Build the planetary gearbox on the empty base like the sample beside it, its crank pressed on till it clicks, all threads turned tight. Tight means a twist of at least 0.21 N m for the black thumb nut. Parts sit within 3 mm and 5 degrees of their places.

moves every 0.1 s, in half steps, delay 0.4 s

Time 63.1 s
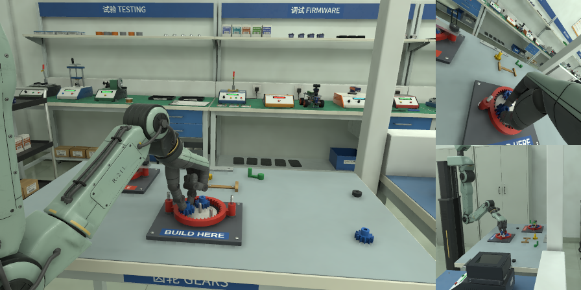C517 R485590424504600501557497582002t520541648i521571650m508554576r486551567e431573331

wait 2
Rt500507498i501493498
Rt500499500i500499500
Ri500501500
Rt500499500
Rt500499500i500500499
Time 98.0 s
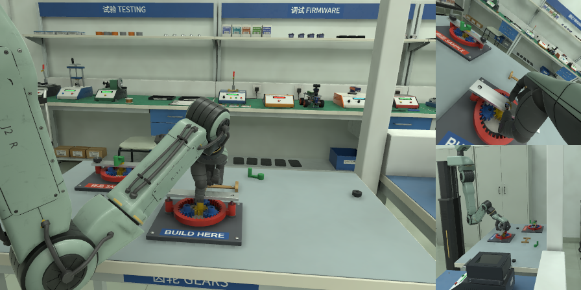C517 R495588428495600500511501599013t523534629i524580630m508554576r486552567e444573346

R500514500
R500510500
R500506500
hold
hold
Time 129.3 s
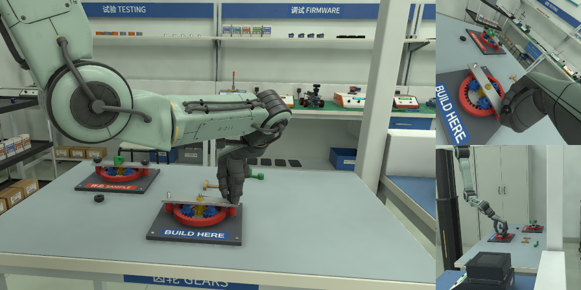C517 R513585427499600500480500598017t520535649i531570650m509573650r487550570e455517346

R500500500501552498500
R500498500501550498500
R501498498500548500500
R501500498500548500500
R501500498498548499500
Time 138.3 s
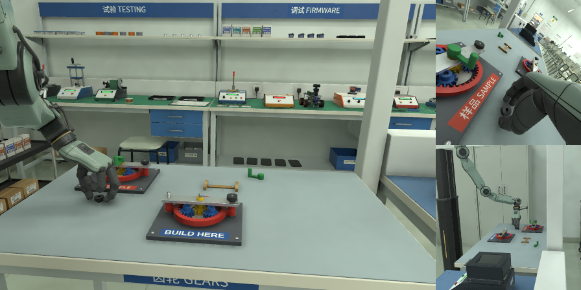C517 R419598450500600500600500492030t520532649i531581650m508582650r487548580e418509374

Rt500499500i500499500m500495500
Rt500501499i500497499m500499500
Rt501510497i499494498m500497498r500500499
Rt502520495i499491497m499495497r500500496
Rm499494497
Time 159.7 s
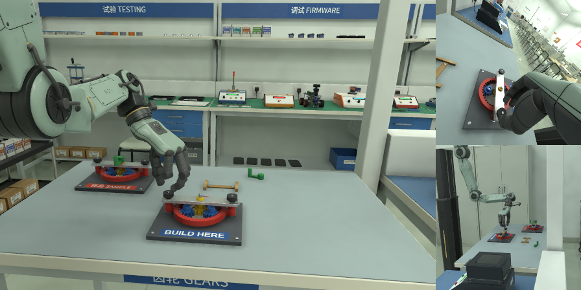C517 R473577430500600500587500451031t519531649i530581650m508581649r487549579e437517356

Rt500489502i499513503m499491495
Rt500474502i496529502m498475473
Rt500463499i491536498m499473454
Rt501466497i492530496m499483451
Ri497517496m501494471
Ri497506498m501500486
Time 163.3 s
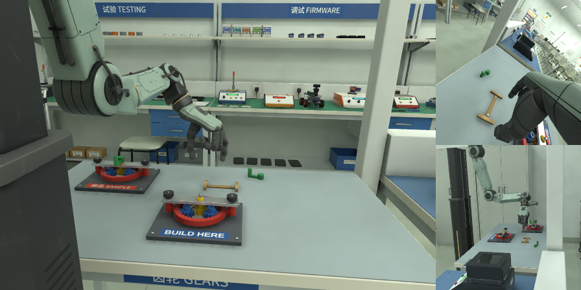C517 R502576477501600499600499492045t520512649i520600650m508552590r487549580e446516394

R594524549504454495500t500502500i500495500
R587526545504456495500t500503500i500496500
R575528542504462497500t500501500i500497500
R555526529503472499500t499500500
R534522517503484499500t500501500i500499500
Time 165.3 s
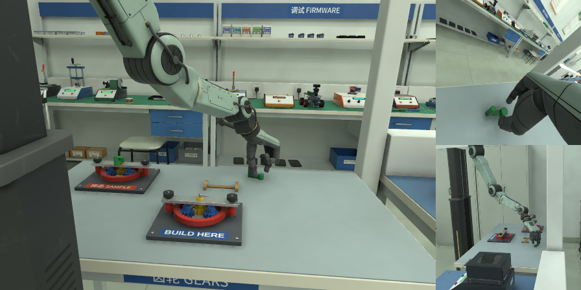C517 R542596497504600503580495559021t519528649i520584650m508552589r487548580e472502412

Rt500505500i501494500
Rt500505500i501494500
Rt500505500i501494500
Rt500502499i500498499
Rt501508498i501492498m500500499r500500499
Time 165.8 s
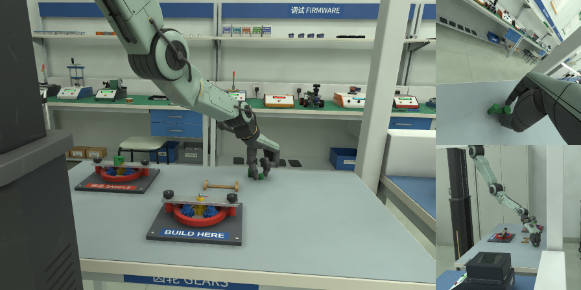C517 R542598497504600503580495559010t519535649i521577650m508552589r487548580e473501413

Rt501515495i502486495m500500496r500500496
Rt502520493i503481493
Rm500500496r500500496
Rt502520494i503482494m500500496r500500497
Rm500500496r500500497
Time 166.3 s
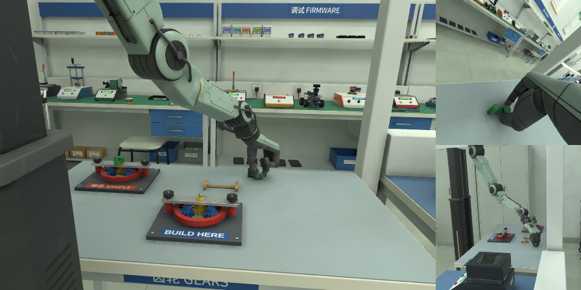C517 R542598497504600503580495559006t519537649i521573650m508552588r487548578e473501413

Rm500500496r500500497
R500498500m500500496r500501497
R499488497500498500500
R496476494500496500500m500500497r500501497
R489472481500486500500i503481493m500501497r500501497
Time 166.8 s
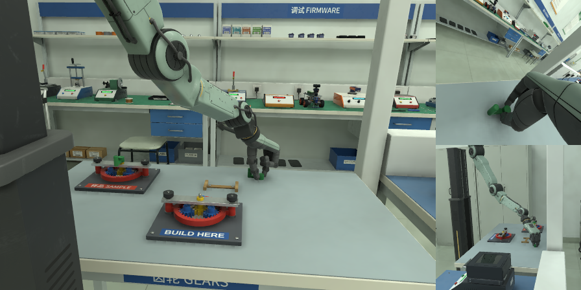C517 R542599497504600503580495559005t519538648i521573650m508553582r487549573e473501413

R478472467500476500500
R473474460500470500500
R470476456500466500500t503519494m500500499r499502499
R467478453499462502500
R466480447499460502500
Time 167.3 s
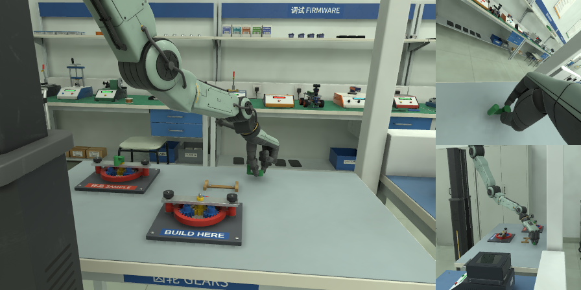C517 R539593493504600503574495567006t519538648i521573650m508554577r487550568e468508404

R463478444499458502500
R460478440499454502500
R458478437502450501500
R452478430501446503500
R450476424499442502500
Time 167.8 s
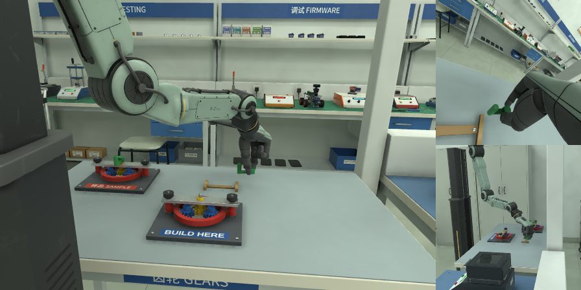C517 R530586479503600504545496589006t519538648i521573650m508554576r486552567e459515387

R448476421499438502500
R447480418498438504500
R445482417496438503500
R446482420497436501500
R446486420496436503500
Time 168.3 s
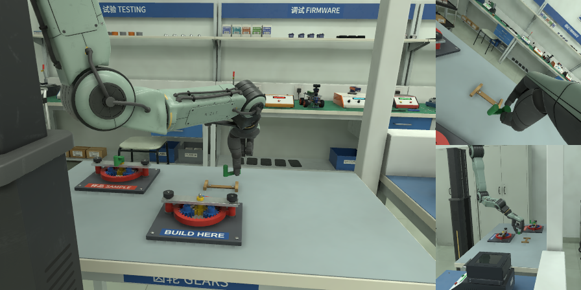C517 R516579460501600506494494600006t519538648i521573650m508554576r486552567e453519376

R448490419496438503500
R453496428496444503500
R460506440496454503500
R475512461496470503500
R487516480496484503500
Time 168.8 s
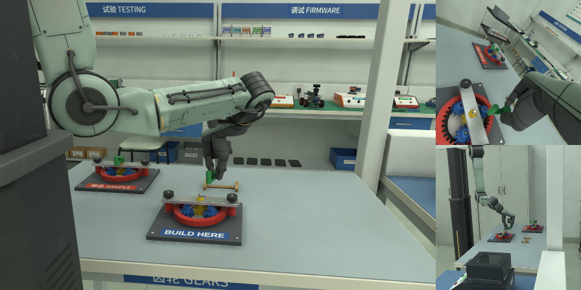C517 R500575438499600505439495579006t519538648i521573650m508554576r486552567e449519372

R495516493
R501514498
R502508501
R500504500
hold
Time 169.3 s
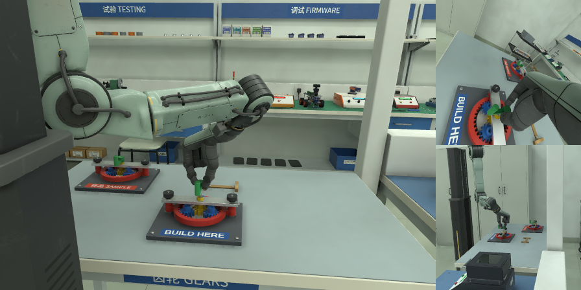C517 R493578429497600503421495561006t519538648i521573650m508554576r486552567e447520371

hold
R501504498
R499506497
R499508497
R500508500
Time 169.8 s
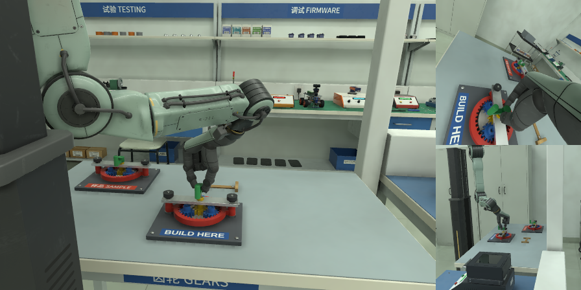C517 R493579429496600503421495562006t519538648i521573650m508554576r486552567e448520371

R500506500
R500506500
R500506500
R500504500
hold
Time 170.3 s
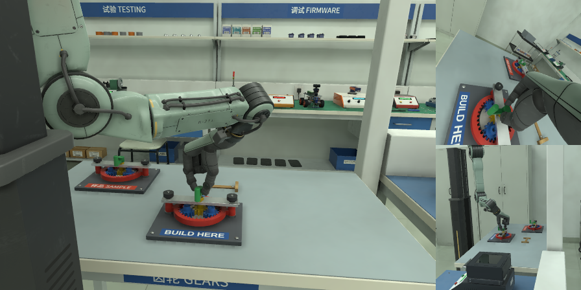C517 R493581428496600503421495561006t519538648i521573650m508554576r486552567e447520371

hold
R500504500500498500500t503525492i504476491r500499501
R500508500500496500500t503525491m500500501
R500506500500496500500t501509498i501492498r500500501
Rt500499500i500501500m500500499r500501499
Rm500500499
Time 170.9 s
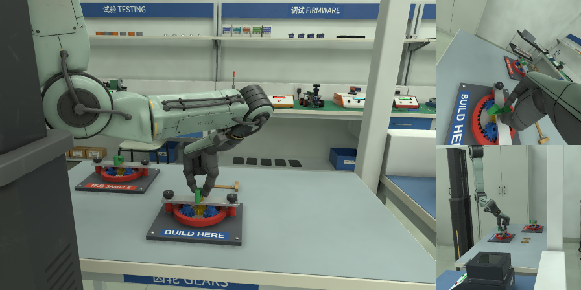C517 R493582428496600503421495561006t519538648i521573650m508554576r486552567e448520371

Rt500499500i500501500
Rt500499500
Rt500497500i499502500
Rt500495500i499505500m500499503r500498504
Ri499506500m500499509r500499506
Ri500504500m500500507r500499506
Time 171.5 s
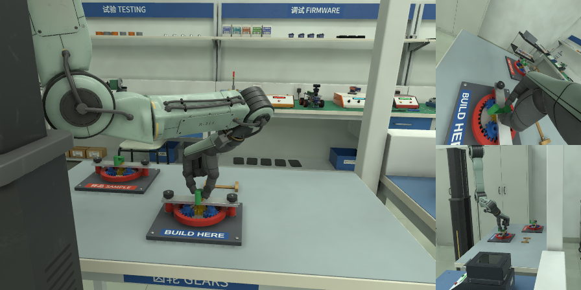C517 R493583428496600503420495560009t519536649i521575650m508554576r486552567e448519371

Rt501500500i500501500m500500504r501499506
Rm500500503r501499505
R500496500r501498505
R500486500
R499476502m499500503r500499502
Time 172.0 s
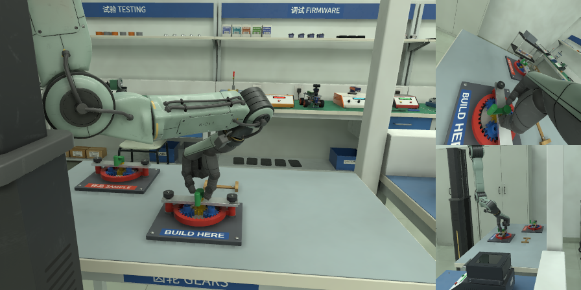C517 R493583428496600503420495560016t519532649i520581650m508553583r486551573e448519371

R488476510496500500500
R480480519490500502500m500500503
R478494523487500503500m500500503
R480506522488500501500
R488512512493500501500
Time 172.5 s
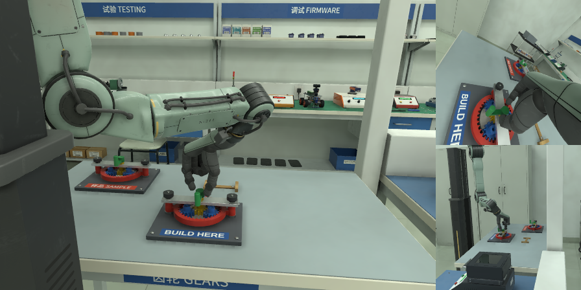C517 R493579429496600502420496560015t520532649i520581650m508552586r487549579e448520371

R496516503
R498522499
R498528499t499501500
R496532498
R496536498
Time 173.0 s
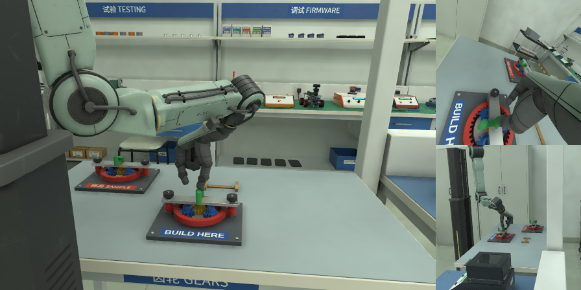C517 R488579433496600493420501560016t520531649i520581650m508552590r487549579e449519373

R496538498t498500501
hold
R494536499
Rt497498502
R494534499t496498502
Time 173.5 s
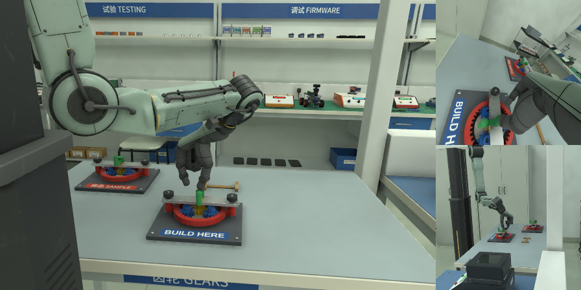C517 R489579433498600492420503560014t521533648i520581650m508552590r487549579e449519373

R495524497
R495512497
R496500498t496498501
R498488499
R501474498t497495500i499504500
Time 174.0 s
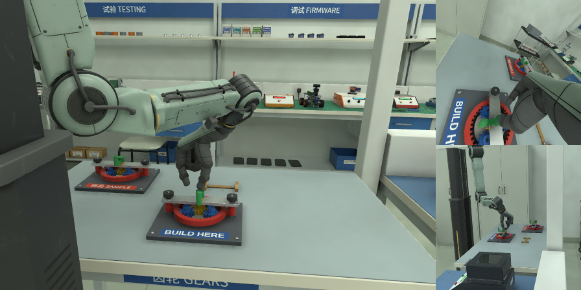C517 R489579433498600492420504560014t521533649i520581650m508552590r487549579e448519373

R504462497504504502500t502493499i499507500
R508452493504516500500t503491499i499510500
R512442488504528495500t503492499i500509500
R516438486505534494500
R516442486507532495500
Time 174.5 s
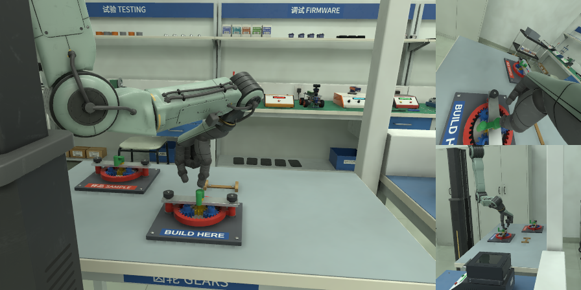C517 R488575433496600493420501560019t516529650i520582650m508552590r487549579e448520373

R512456488504526495500
R508472493502518496500t500499500
R505486498501508498500
R503494499
R502498501500502500500
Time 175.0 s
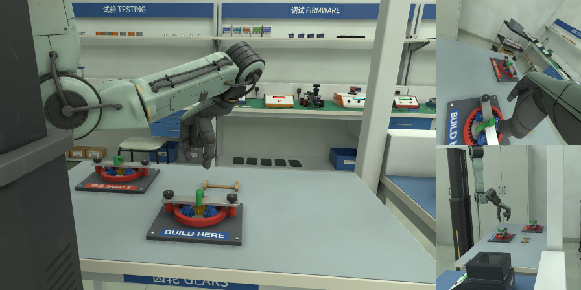C517 R492559430499600499439500579033t519520649i520593650m508552590r487549579e442520368

hold
R500500500500500500500
hold
R500502500500498500500t500502500i499497499
R500512500502494501500t500505500i499494500
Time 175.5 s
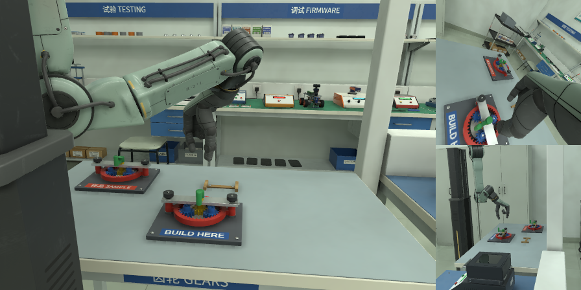C517 R493556429500600500444500583034t519519649i520593650m508552590r487549579e441520367

R501524498502488501500t500505500i500494500
R501540498502478501500t500505500i500495500
R501552498501470503500t500504500i500496500
R501558498503466504500t500504500
R501558498503466504500t500502500i500496500m500501500
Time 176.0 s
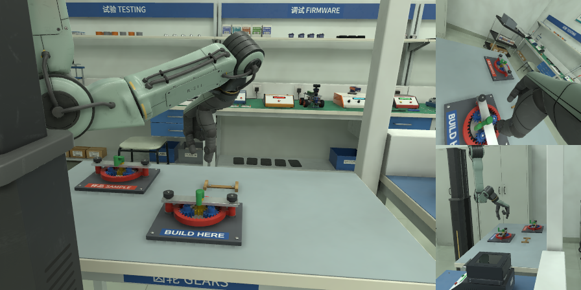C517 R493559429500600501440499580028t519523649i519588650m508552590r487549579e442520368

R501550498502474501500t500508498i501490498m500500497r500500498
R501540498502484501500t500500499i500499500m500501500r500500501
R500534500500492500500t500500501m500500501r500500501
R500532500t500497501
R500530500
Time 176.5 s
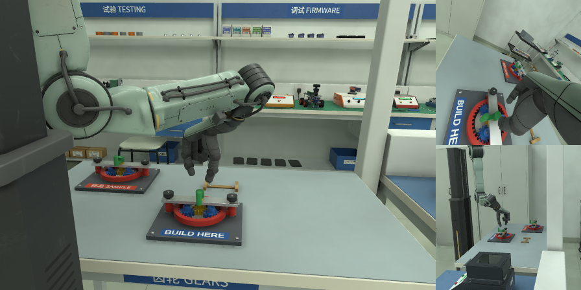C517 R493574429497600502420496559020t520528648i520582650m508552589r487549579e448519371

R500524500
R500514500
hold
hold
Rt500502500i500497500
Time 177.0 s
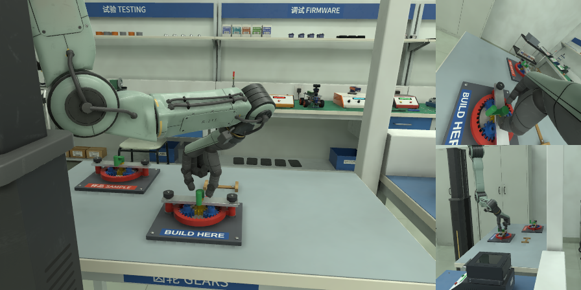C517 R493583429496600502418496556021t519528649i520584650m508552590r487549580e449519372

Rt500506500i501494500
Ri501494500
Rt500505500i501493500
Rt500504500i501494500
Rt500504500i501494500
Rt500504500i501494500
